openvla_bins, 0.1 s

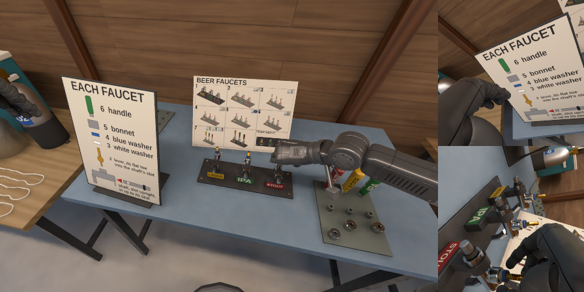R 210 52 636, 8 20 98, -99 -12 11, 12, tips 14 28 124, 15 67 126, 6 43 74, -10 39 65, -22 39 59. L -323 -20 294, 0 70 71, 16 70 -69, 96, tips 15 12 123, 21 -106 124, 4 -106 125, -13 -107 122, -28 -104 102. Base. Head -9 45. Camera 619, 0 -70 -71

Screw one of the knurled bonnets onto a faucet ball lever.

128 122 122 128 128 128 33 128 128 128 128 128 128 128 128 128 128 128 128 128 128 128 128 128 128 128 128 128 255 128 128 128 128 128 128 128 128 128 128 128 128 128 128 128 128 128 128 128 128
